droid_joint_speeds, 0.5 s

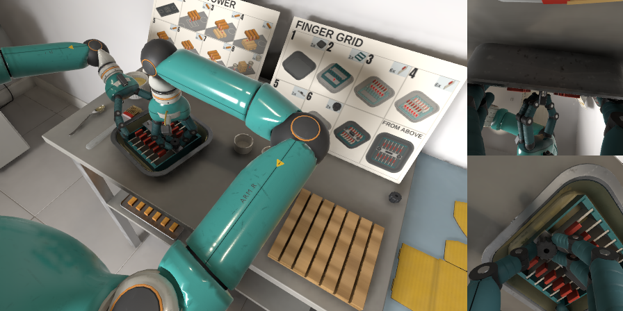R joints 125 56 -72 104 104 -94 -35, 479 -72 63, 0 1 -100, -39 92 1, 14, tips 0 -16 144, 12 16 146, -12 14 145. L joints 114 58 -86 72 -19 76 0, 536 42 49, -41 -78 -48, 90 -43 -6, 126, tips 0 74 146, 12 -73 147, -12 -73 146. Torso joints 341. Camera 68 -328 594, 61 15 -78, 29 -96 4

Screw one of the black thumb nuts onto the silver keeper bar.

[0.12, 0.03, -0.17, 0.02, 0.07, 0.12, 2.22, 1.00, 0.000, 0.000, 0.000, 0.000, 0.000, 0.000, 0.000, 0.000, 0.000, 0.00, 0.00, 0.00, 0.00, 0.00, 0.00, 0.00, 0.09, 0.000, 0.000, 0.000, 0.000, 0.000, 0.000, 0.000, 0.000, 0.000, 0.000]
